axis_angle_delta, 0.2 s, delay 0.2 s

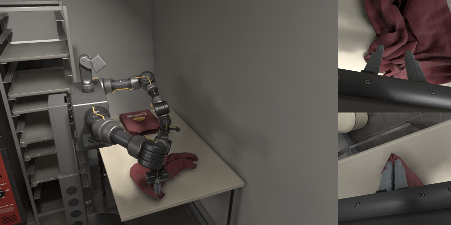R 315 -402 91, 0 0 -100, -100 7 0, 3. L 469 -68 118, 0 0 -100, -35 -94 0, 42. Base. Camera -16 -1478 1079, 31 85 -43, 94 -34 1

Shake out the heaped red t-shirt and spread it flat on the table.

right position: 0.0 0.0 0.0; rotation: 0.14 0.08 -0.99 0.1; gripper: 0.0
left position: 0.0 -2.1 -3.6; rotation: 0.01 -0.04 1.00 8.7; gripper: 4.1
base: 0.0 0.0 0.0
